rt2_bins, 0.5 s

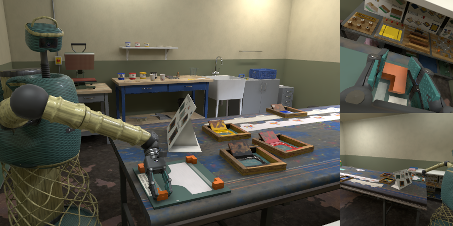R 872 -176 49, 57 -52 -64, -66 -75 2, 43. Base. Camera 1297 -948 597, -44 86 -26, 89 46 1

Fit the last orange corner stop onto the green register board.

0 129 128 123 128 128 128 179 128 128 128
